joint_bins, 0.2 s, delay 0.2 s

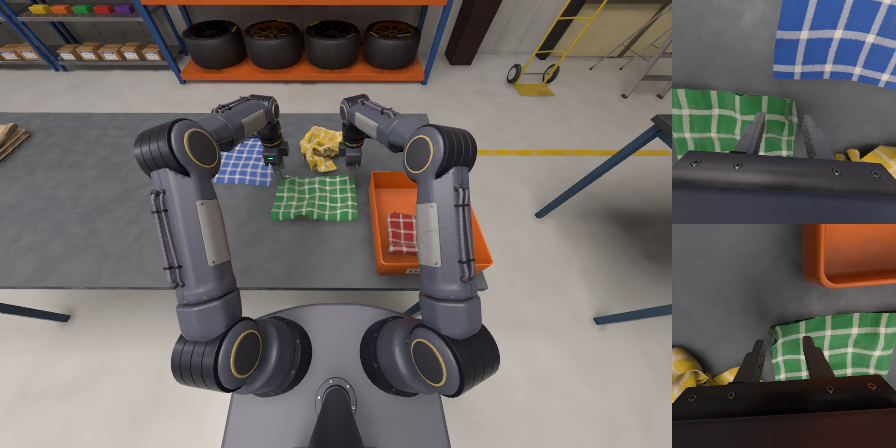R joints -17 61 0 52 -19 75 -66, 619 -54 879, -1 0 -100, -100 0 1, 44. L joints -5 53 -1 58 -20 72 -80, 620 196 880, -1 0 -100, 100 -1 -1, 44. Torso joints 453. Base. Head 0 58. Camera 44 0 1452, 53 0 -85, 0 -100 0

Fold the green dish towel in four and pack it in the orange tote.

126 109 122 148 132 127 125 204 130 111 128 142 128 130 125 203 127 128 128 128 128 128
